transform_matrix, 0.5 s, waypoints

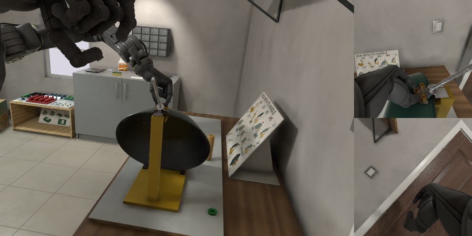R 602 -279 509, 64 0 -77, 77 0 64, 11, tips 14 23 91, 14 56 92, 5 36 62, -8 34 55, -17 33 50. L 564 217 315, 18 -50 -85, -94 -35 1, 3, tips 10 -27 104, 14 -49 105, 5 -37 57, -8 -35 51, -18 -34 46. Base. Camera 701 -531 538, -11 94 -33, 99 15 8
right matrix: 0.002 0.770 0.638 0.602 1.000 0.000 -0.004 -0.279 -0.003 0.638 -0.770 0.509; gripper: 0.011; thumb: 0.014 0.023 0.091; index: 0.014 0.056 0.092; middle: 0.005 0.036 0.062; ring: -0.008 0.034 0.055; little: -0.017 0.033 0.050
left matrix: 0.302 -0.937 0.177 0.564 -0.795 -0.350 -0.496 0.217 0.526 0.009 -0.850 0.315; gripper: 0.003; thumb: 0.010 -0.027 0.104; index: 0.014 -0.049 0.105; middle: 0.005 -0.037 0.057; ring: -0.008 -0.035 0.051; little: -0.018 -0.034 0.046
base: 0.000 0.000 0.000

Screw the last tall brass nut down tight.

right matrix: 0.002 0.769 0.639 0.602 1.000 0.000 -0.004 -0.279 -0.003 0.639 -0.769 0.509; index: 0.015 0.055 0.092; little: -0.018 0.033 0.050
left matrix: 0.343 -0.915 0.213 0.565 -0.776 -0.404 -0.485 0.217 0.530 0.002 -0.848 0.316; index: 0.014 -0.048 0.104; ring: -0.009 -0.035 0.051
